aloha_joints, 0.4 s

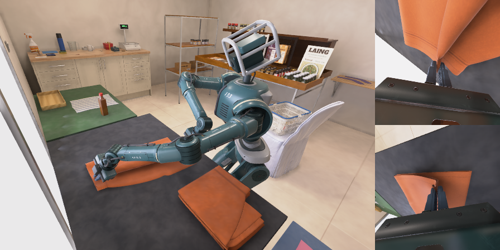R joints 103 -20 -109 99 -95 86 -104, 311 107 868, 37 -21 -91, -59 70 -40, 4. L joints 83 36 -101 51 96 -38 59, 715 309 843, 57 -16 -80, -55 66 -52, 8. Torso joints 349. Base. Camera 330 901 1487, -2 -86 -51, -100 -1 5
[1.448, 0.627, -1.763, 0.884, 1.673, -0.668, 1.037, 0.07, 1.791, -0.347, -1.908, 1.723, -1.663, 1.505, -1.814, 0.04, 0.349, 0.000, 0.000, 0.000]

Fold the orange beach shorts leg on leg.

[1.408, 0.668, -1.735, 0.916, 1.699, -0.603, 1.008, 0.04, 1.667, -0.397, -1.922, 1.678, -1.772, 1.569, -1.778, 0.06, 0.348, 0.000, 0.000, 0.000]
